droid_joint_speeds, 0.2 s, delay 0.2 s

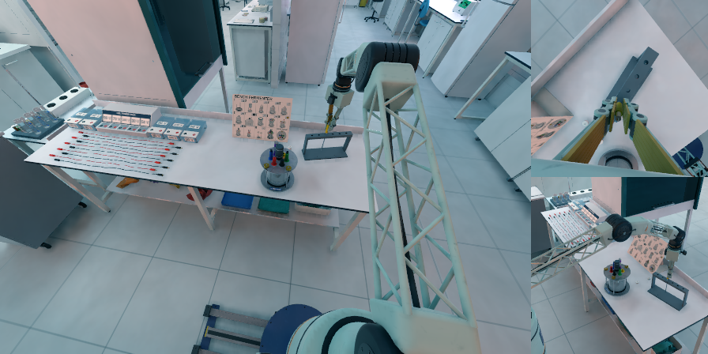R joints -1 70 46 0 63 50, 1102 13 219, 1 0 -100, -76 -65 -1, 14. Torso joints 321. Base. Camera 55 224 945, 62 11 -78, 18 -98 0

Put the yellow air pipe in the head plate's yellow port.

[0.00, -0.17, -0.10, 0.00, 0.27, 0.00, 1.00, 0.000, 0.000, 0.000, 0.00]
